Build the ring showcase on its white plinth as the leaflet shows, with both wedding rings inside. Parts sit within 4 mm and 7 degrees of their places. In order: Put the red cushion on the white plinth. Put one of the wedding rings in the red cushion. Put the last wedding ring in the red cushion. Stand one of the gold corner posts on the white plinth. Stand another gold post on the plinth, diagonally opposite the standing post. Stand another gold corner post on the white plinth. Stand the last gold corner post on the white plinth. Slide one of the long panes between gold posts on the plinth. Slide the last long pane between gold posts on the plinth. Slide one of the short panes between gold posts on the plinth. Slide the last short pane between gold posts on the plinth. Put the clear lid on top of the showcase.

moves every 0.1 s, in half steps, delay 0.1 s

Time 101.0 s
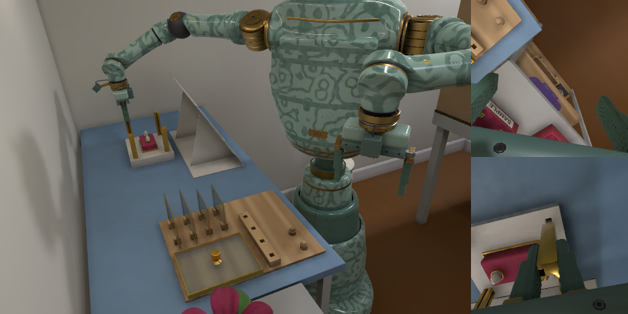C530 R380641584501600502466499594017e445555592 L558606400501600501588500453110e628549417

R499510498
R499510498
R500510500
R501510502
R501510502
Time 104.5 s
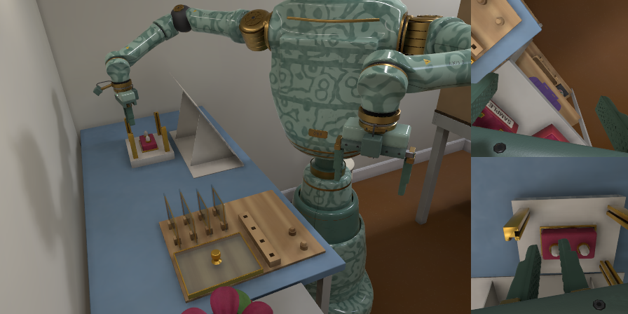C530 R394634555501600501444500583021e447550595 L559606400501600501588500453110e628549417

R549500396497460499500
R551500396500460500500
R551500396500460500500
R548500395499460498500
R548500395499460498500
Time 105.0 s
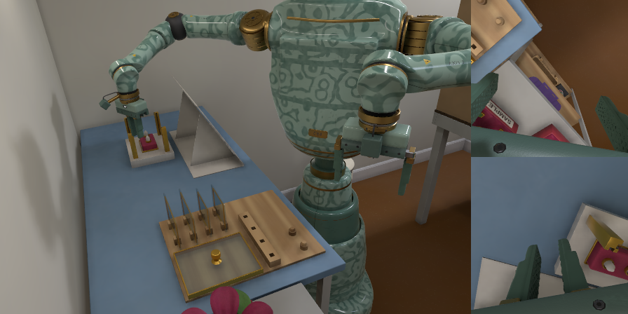C530 R406635530501600501420500560021e442554587 L558606400501600501588500453110e628549417

R549500396498462501500
R549500396498462501500e479528437
R549500396500460500500
R548498395500460500500
R549500396500462500500
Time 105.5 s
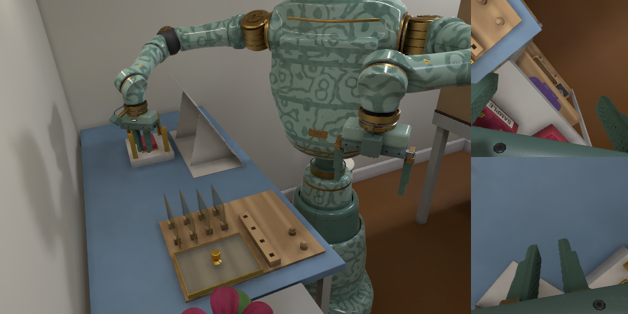C530 R420635499501600501403501524021e436563570 L559606400501600501588500453110e628549417

R549500396497460499500
R551500396497460499500
R551500396500460500500
R550498394500460500500
R548500395498462501500
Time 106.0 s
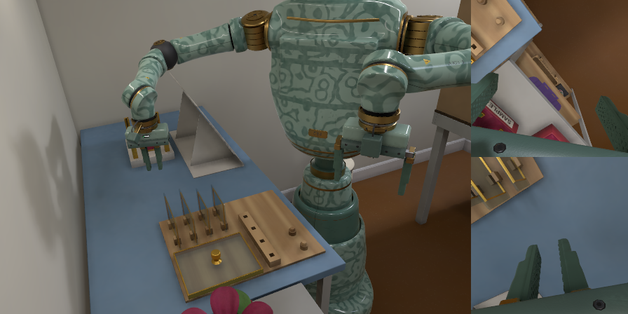C530 R432635474501600502400501491021e435569546 L558606400501600501588500453110e628549417

R549500396498466501500
R548504399498474501500
R543512408498482501500
R534522428497490499500
R519530460
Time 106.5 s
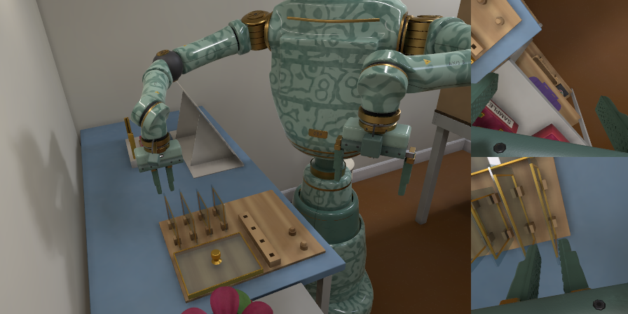C530 R445636445500600501407501463021e442571519 L559606400501600501588500453110e628549417

R507526486498500501500
hold
R501502502500500500500
hold
hold
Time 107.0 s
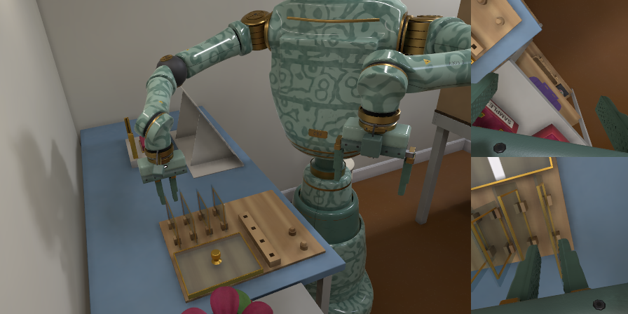C530 R447641442501600501407501463021e446574514 L559606400501600501588500453110e628549417

R498518501
R497536499
R497548499
R498550501
R501540502
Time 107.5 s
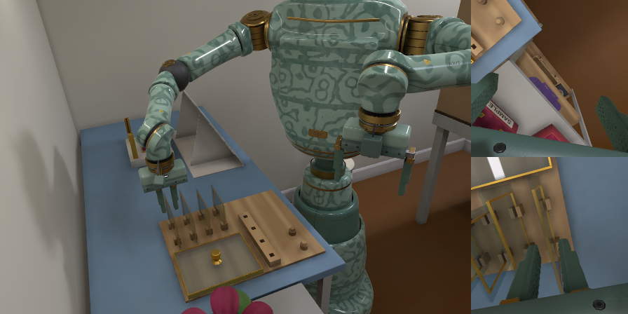C530 R447647442501600501407501463021e448577513 L559606400501600501588500453110e628549417

R501526502
R500512500
R500504500
hold
R501498502500500500479
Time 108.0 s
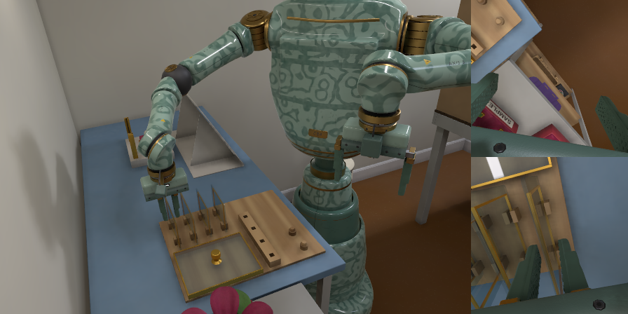C530 R447654442501600501407501463021e449581512 L559606400501600501588500453110e628549417

hold
hold
hold
hold
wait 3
R503480501
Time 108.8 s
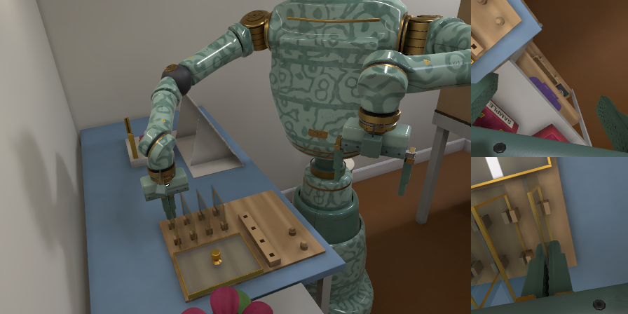C530 R447654442500600501407501462002e449580512 L558606400501600501588500453110e628549417

R501460504
R497442510
R493438520
R480440547
R466448572
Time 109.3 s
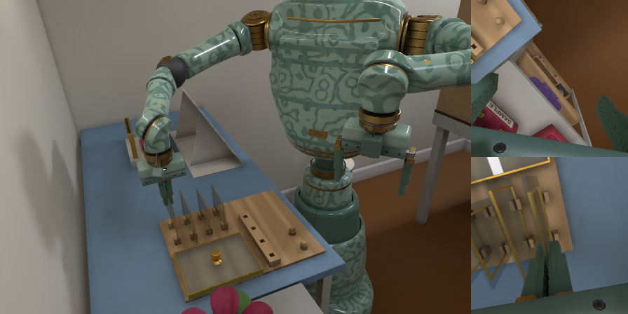C530 R446643444501600501407501463002e445575515 L559606400501600501588500453110e628549417

R456460591
R453468598
R451474604
R451474604
R452474605500502500500
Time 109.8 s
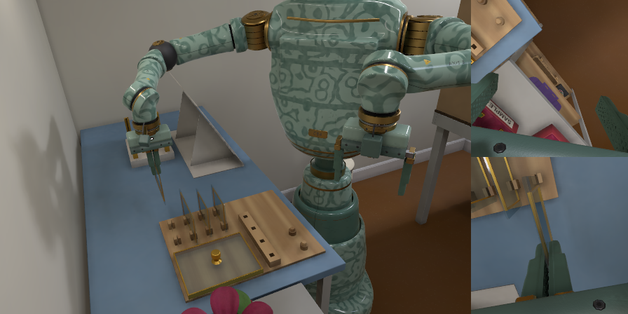C530 R433632468501600501407501463002e436568538 L559606400501600501588500453110e628549417

R451474604
R451476604
R451476604
R451476604
R450474602
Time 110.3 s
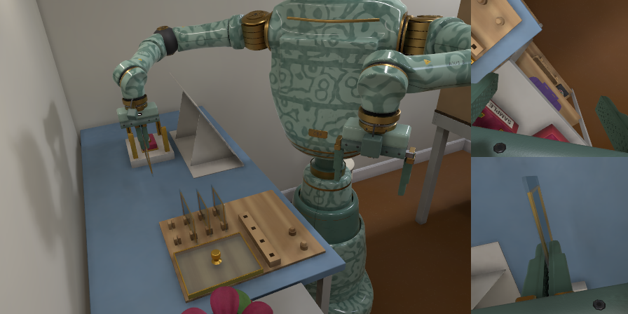C530 R420626495501600500407501464002e435562564 L558606400501600501588500453110e628549417

R452474601
R452476601500502500500
R453476603
R452474601
R452474601500500500500
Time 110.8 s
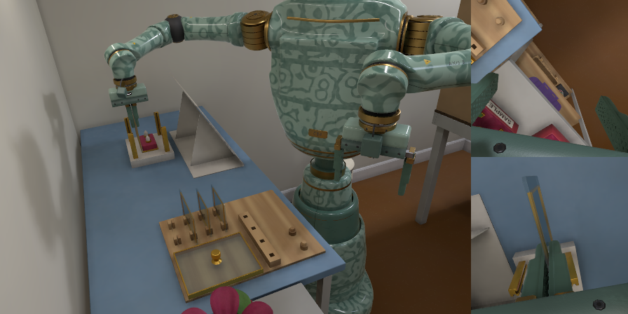C530 R407620522501600500407501464002e441556584 L558606400501600501588500453110e628549417

R452474601
R452476601
R451476599500502500500
R451480599
R455490593
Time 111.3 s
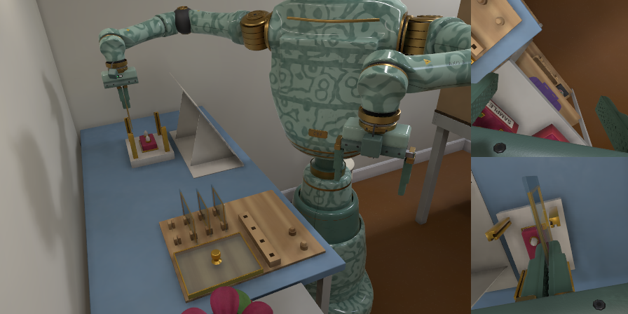C530 R394613548502600499406502465002e448551596 L559606400501600501588500453110e628549417

R462510578
R472528559
R483538533500500500500
R494536513e497516499
R499522503e500512500
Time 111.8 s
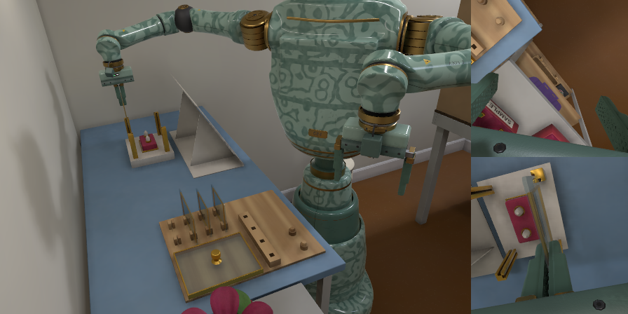C530 R386619564502600499406502465002e449550598 L558606400501600501588500453110e628549417

hold
R503500501
hold
hold
R503502501501500502500
R503504501503500503500
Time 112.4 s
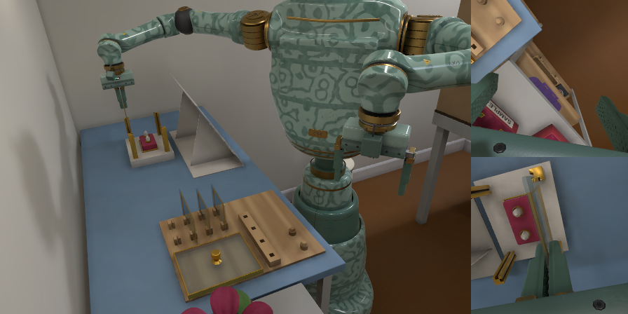C530 R386621564502600500406502465002e449552598 L558606400501600501588500453110e628549417

R503508501
R502510499
R500510500
R500510500
R501510502
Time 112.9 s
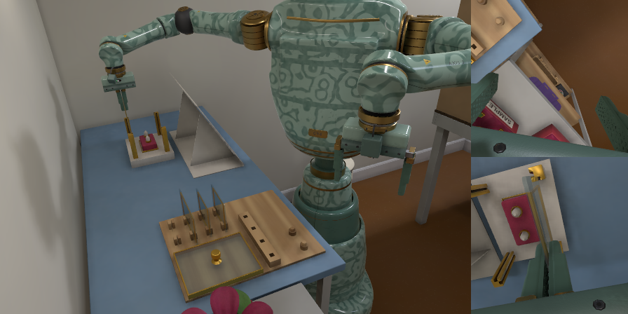C530 R387623564501600501406501465002e449552598 L558606400501600501588500453110e628549417

R500498500
hold
R499498503
hold
hold
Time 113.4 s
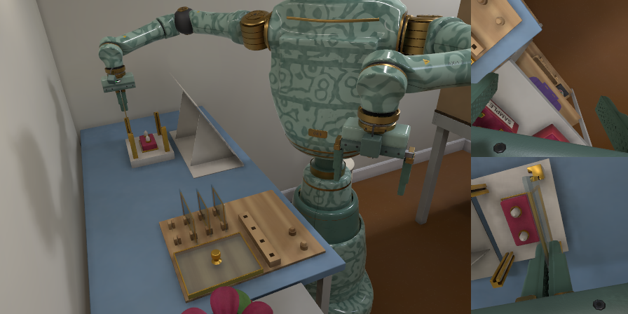C530 R386623564501600501406501465002e449552598 L558606400501600501588500453110e628549417

hold
R500492500
R500484500
R503484501
R503488501
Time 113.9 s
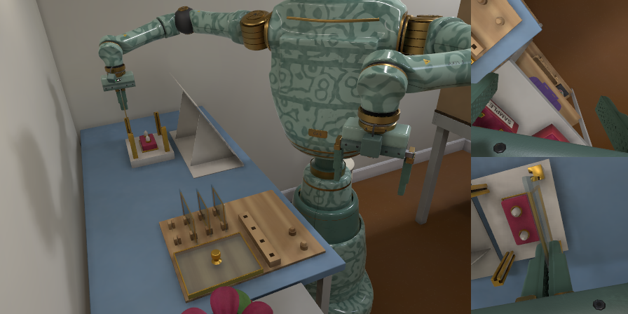C530 R386622564501600501406501465002e449552598 L558606400501600501588500453110e628549417

R500492500
hold
hold
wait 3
R503500501
hold
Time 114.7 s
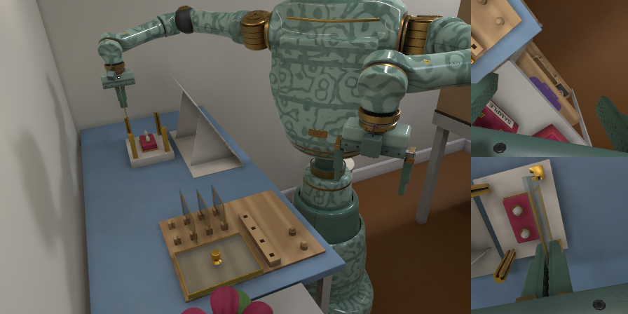C530 R387620564501600501406501465002e449551599 L558606400501600501588500453110e628549417

hold
hold
R500502500
R499506498
R499508498
R500510500
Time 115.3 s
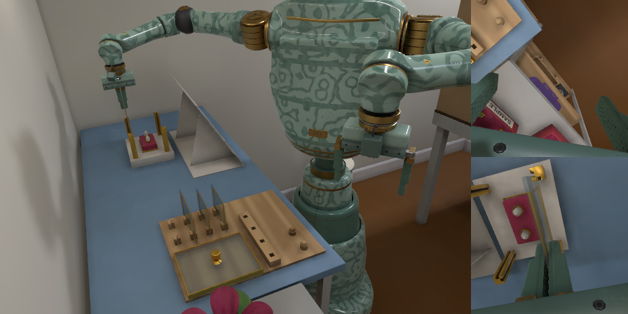C530 R387621564501600501406501465002e449551599 L558606400501600501588500453110e628549417

R501510502
R501510502
R500510500
R500498500
hold
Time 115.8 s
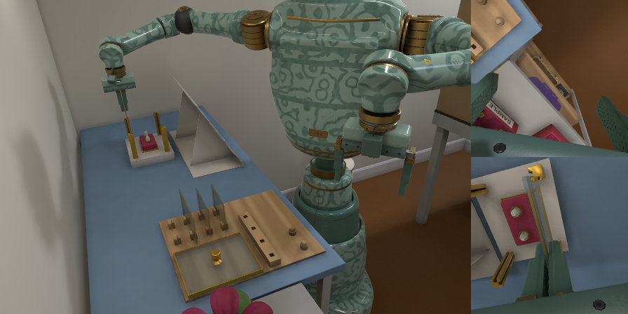C530 R387623564500600502406501465002e449552598 L559606400501600501588500453110e628549417

hold
hold
hold
hold
R500488500
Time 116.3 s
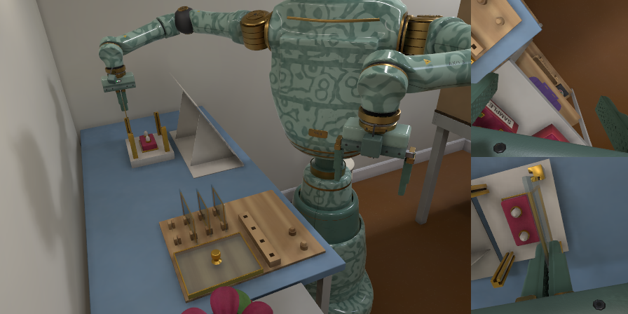C530 R387623564501600501406501465002e449552598 L559606400501600501588500453110e628549417

R501478502
R503482501
hold
hold
hold
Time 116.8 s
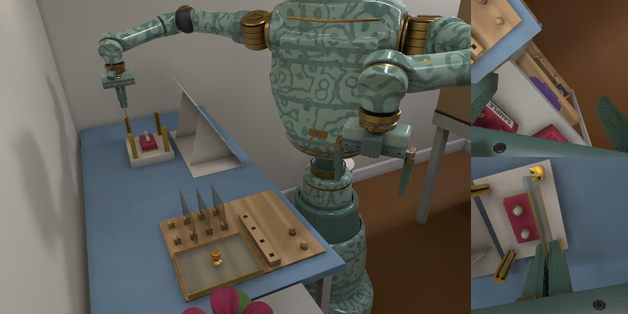C530 R387620564501600501406501465002e449551599 L559606400501600501588500453110e628549417

R500502500
R500506500501498502500
R498510501
R499510503
R501510502
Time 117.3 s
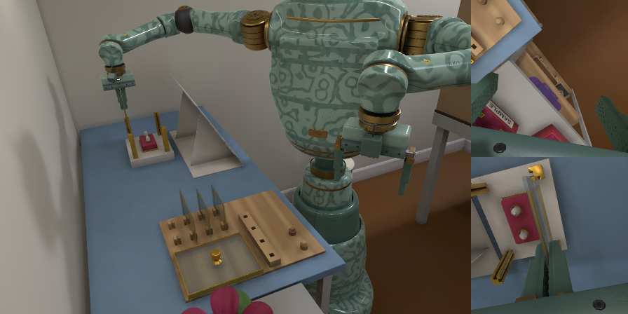C530 R386622564500600501407500464002e449551598 L558606400501600501588500453110e628549417

R502510499
R502510499
R500510500
hold
hold
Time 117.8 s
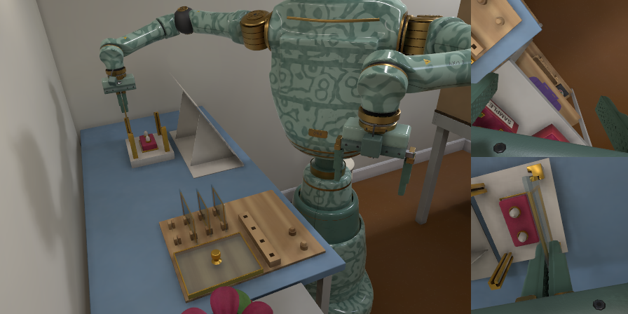C530 R386625564500600501407500464002e449552598 L558606400501600501588500453110e628549417

hold
R503520501
R501544502
R500562500
R500568500
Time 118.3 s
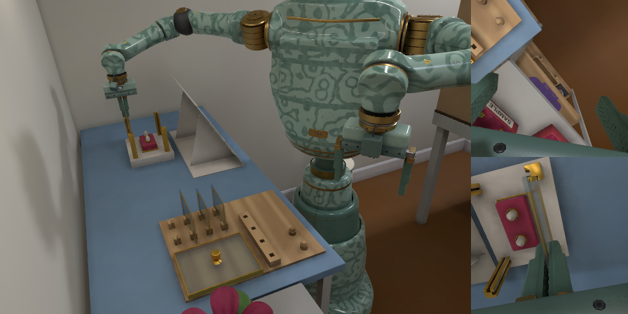C530 R386629564500600501407500464002e448552597 L559606400501600501588500453110e628549417

R501568502
R503564501
R501550502
R500534500
R500516500
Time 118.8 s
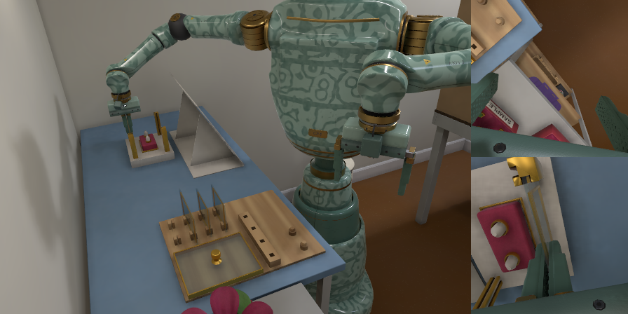C530 R386647565500600501407500464002e445556592 L558606400501600501588500453110e628549417

hold
hold
R501502502500500500500
hold
hold
R500500500
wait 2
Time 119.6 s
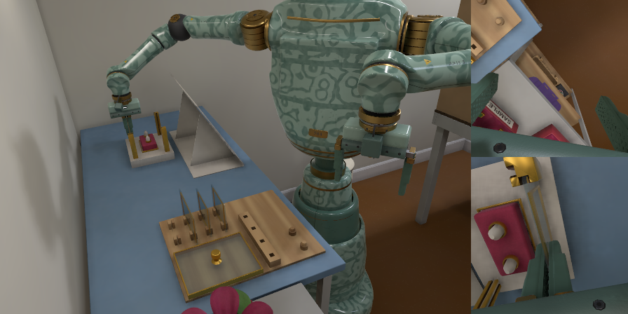C530 R386648565500600501407500464002e444556591 L559606400501600501588500453110e628549417

hold
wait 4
R500500500500500500519
hold
hold
R501498502
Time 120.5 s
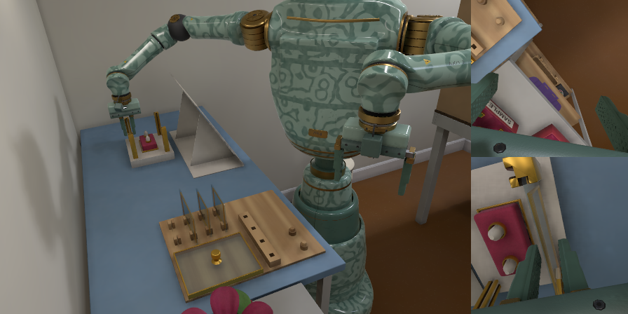C530 R386648564500600501407500464021e444556591 L559606400501600501588500453110e628549417

hold
R501486502
R500468500
R503450497
R505438496
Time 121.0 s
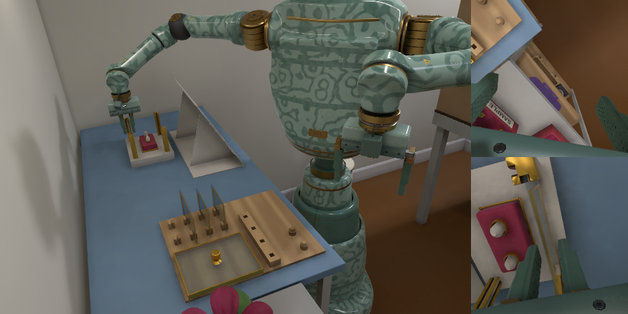C530 R386646565500600501407500464021e445556592 L558606400501600501588500453110e628549417

R514442481
R525456460
R539472435
R549486418
R556498407
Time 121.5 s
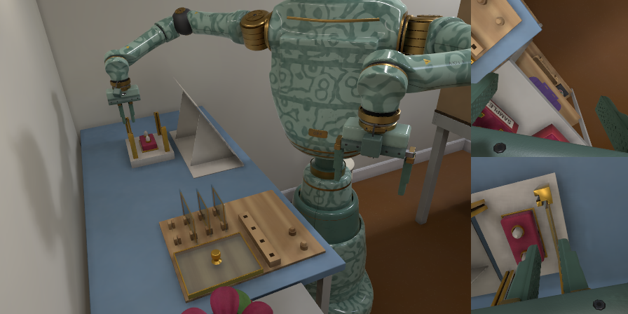C530 R390633559500600501407500464021e448552596 L559606400501600501588500453110e628549417

R559504405
R558504404
R558504404
R557504404499498498500
R557504404
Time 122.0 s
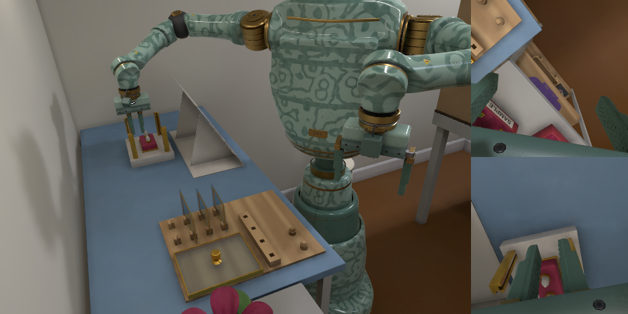C530 R405633534500600501407500464021e444554590 L558606400501600501588500453110e628549417

R557504406
R559504405
R557504404e476518434
R557504404e479518426
R554502403
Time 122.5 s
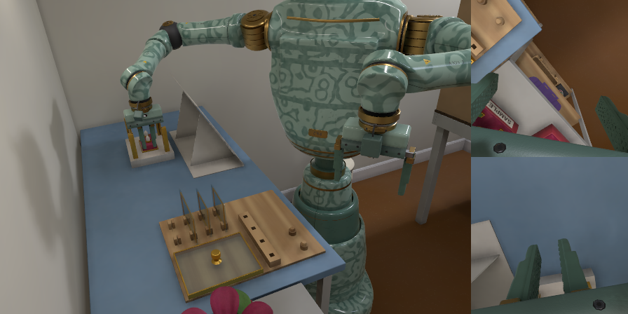C530 R420634509500600501407501464021e437560575 L558606400501600501588500453110e628549417

R559506405
R557504406
R557504404498498501500
R557504404
R557504406
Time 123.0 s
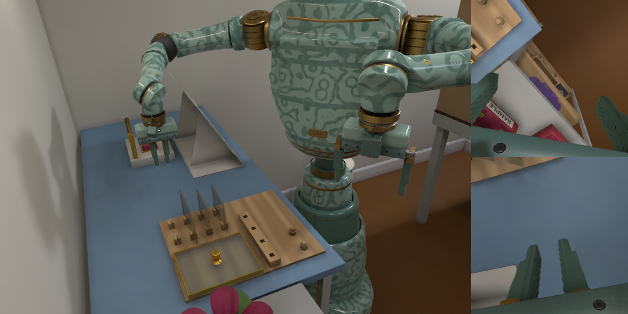C530 R437636481500600501407500463021e434566552 L558606400501600501588500453110e628549417

R557502406
R557504404
R554504408
R549506418
R538510438
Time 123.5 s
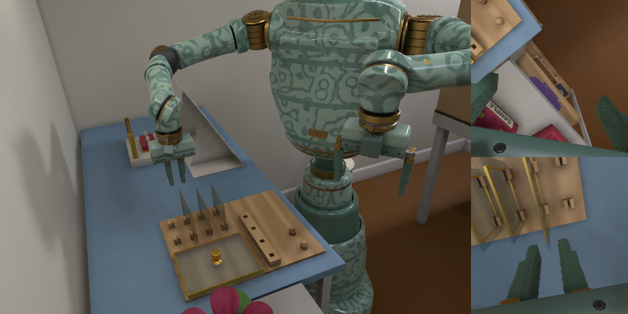C530 R450637458500600501407500463021e439570527 L558606400501600501588500453110e628549417

R522518463
R509518486
hold
hold
hold
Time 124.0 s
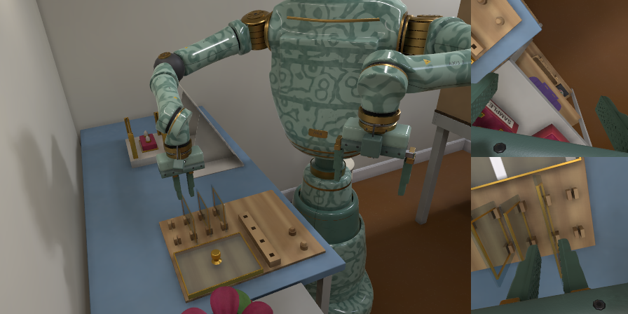C530 R457640446500600500407500463021e444573517 L558606400501600501588500453110e628549417

R500502500
R499518498499498498500
R499534496
R497546499
R498550501
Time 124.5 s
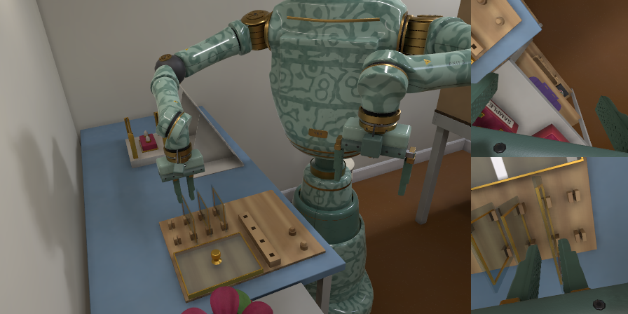C530 R457643446500600500408500462021e445575517 L559606400501600501588500453110e628549417

R500542500
R500528500
R500512500
hold
hold
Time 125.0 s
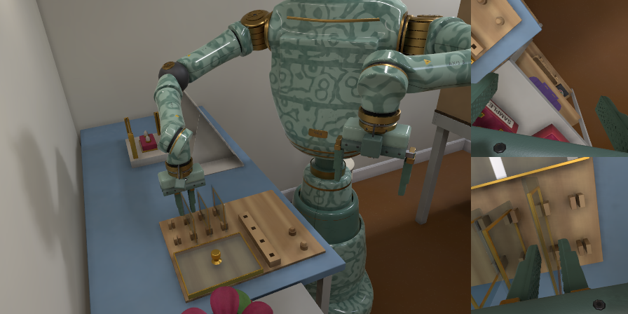C530 R457653446500600500408500462021e447579516 L559606400501600501588500453110e628549417

R501498502500500500479
hold
hold
hold
hold
hold
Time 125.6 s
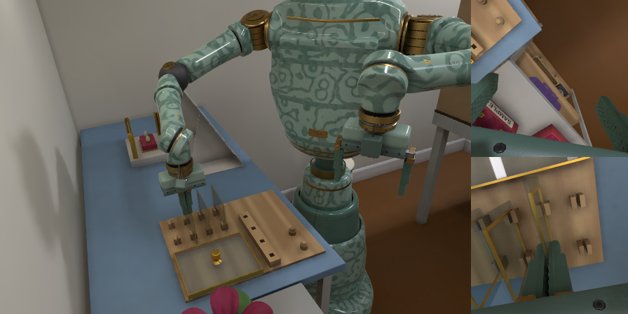C530 R457653446500600500408500462002e447579516 L558606400501600501588500453110e628549417

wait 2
R500480500
R501460502
R499442509
R494438522
R484442547
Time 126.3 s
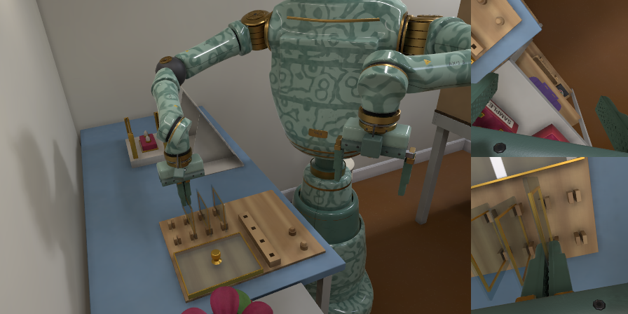C530 R457645447500600500408500462002e445576517 L559606400501600501588500453110e628549417

R478450573
R471458595
R469468605
R466474608
R466474608
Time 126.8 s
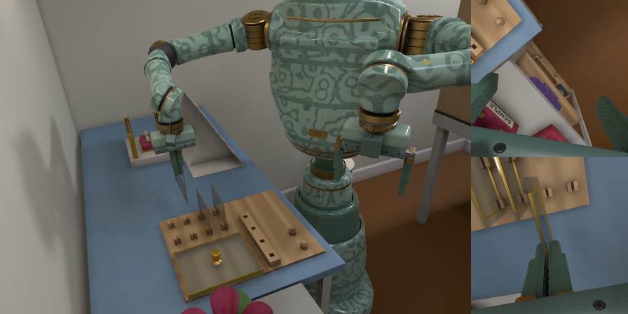C530 R450634465500600499408500462002e436568537 L558606400501600501588500453110e628549417

R466474608
R467474608
R466476608
R466476608503502501500
R466476610
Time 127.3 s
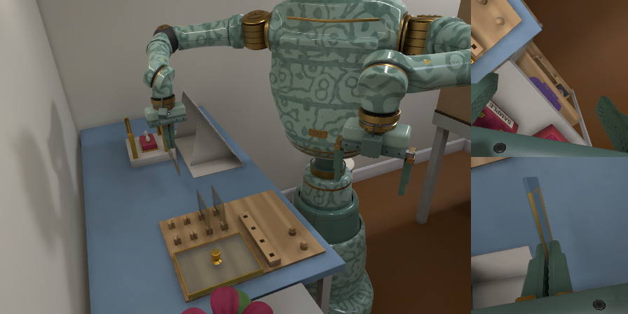C530 R441628493501600499408500462002e435561566 L558606400501600501588500453110e628549417

R466474608
R466474608
R466476608
R466476608500502500500
R466474608e560478581
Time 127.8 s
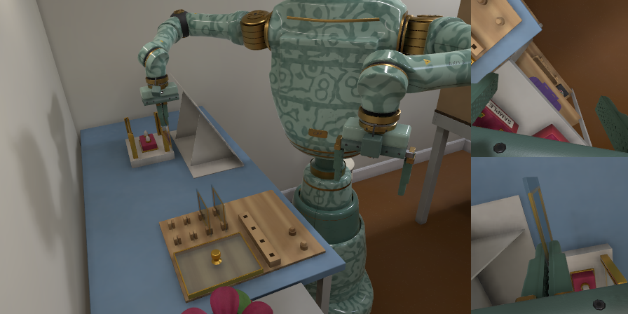C530 R432621522500600500407500463002e445553593 L558606400501600501588500453110e628549417

R466474608e564482574
R467476606e561482562
R467476606e559478552
R467474606e553480541
R467480606
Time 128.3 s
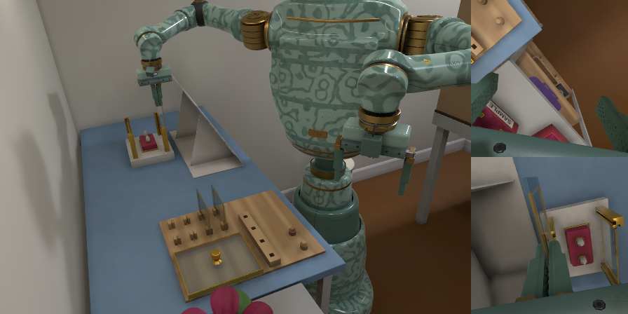C530 R422614553500600500407500464002e462548611 L558606400501600501588500453110e628549417

R468490599
R474512581
R479530560
R488538535
R494534513
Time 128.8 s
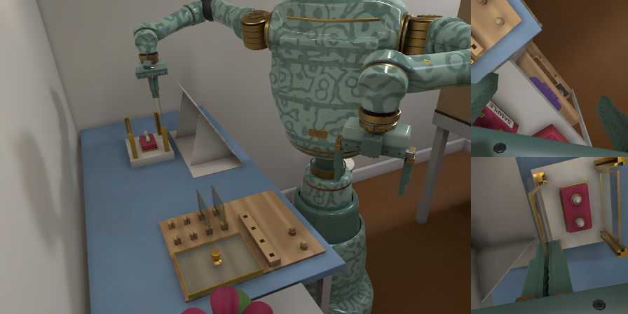C530 R415615573501600500407500464002e471545618 L559606400501600501588500453110e628549417

R501520502
R502506499500502500500
R500500500
hold
R500500500
R500504500e501510502
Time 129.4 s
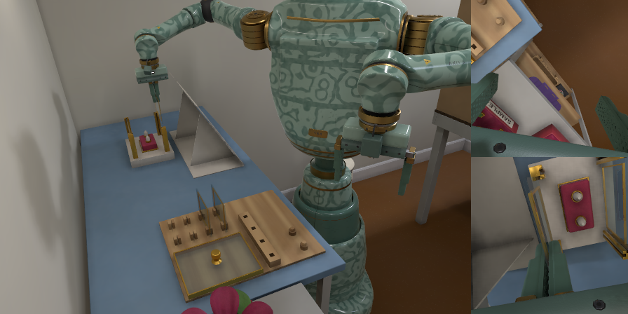C530 R414620575500600500407500464002e471546618 L559606400501600501588500453110e628549417

R500508500
R500510500
R500510500
R500510500
R500510500
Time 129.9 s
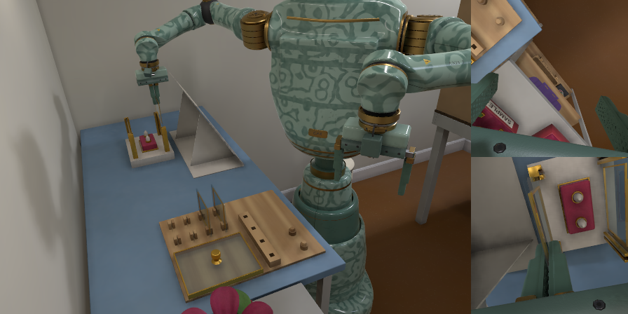C530 R414622575500600500407500464002e470548618 L558606400501600501588500453110e628549417

R500508500
R500504500
hold
R503500501
hold
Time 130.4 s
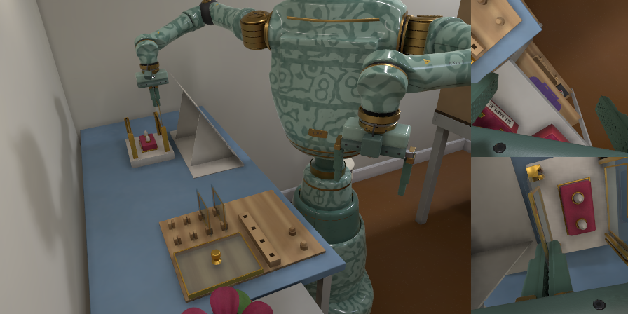C530 R414624575500600500407500464002e470548617 L558606400501600501588500453110e628549417

R501506502
R500526500
R500546500
R500562500
R500568500e486526493
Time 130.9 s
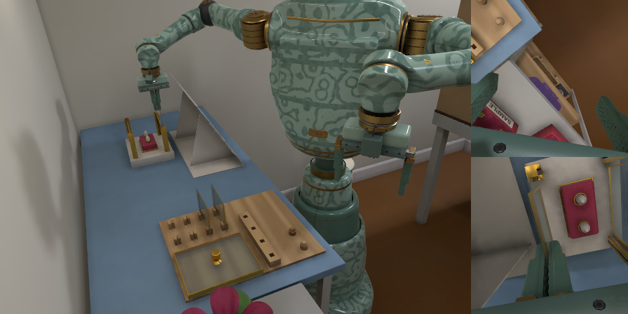C530 R414630575500600500407501464002e469550617 L559606400501600501588500453110e628549417

R502568499e483528490
R502562499e482524488
R502546499e491516493
R502530499
R501512502
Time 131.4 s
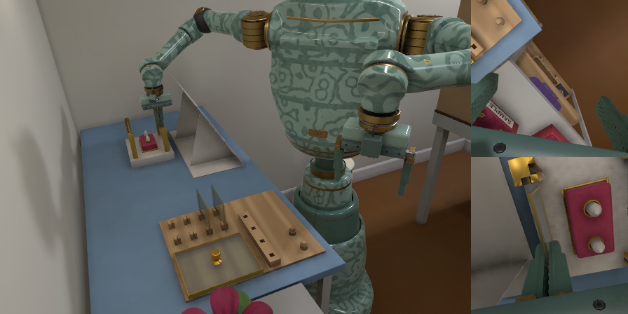C530 R414646575500600501407501464002e465556614 L558606400501600501588500453110e628549417

hold
hold
R498500501
hold
hold
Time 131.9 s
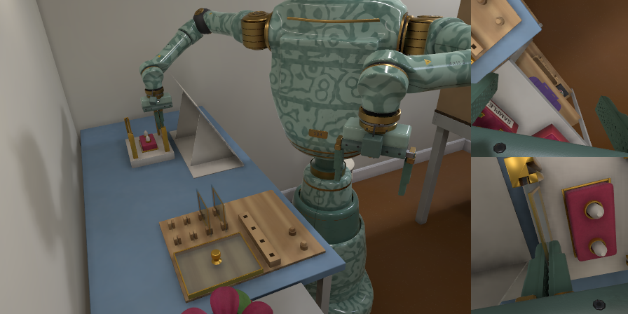C530 R414648575500600500407500464002e464556614 L559606400501600501588500453110e628549417

hold
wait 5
R500500500500500500519
hold
hold
hold
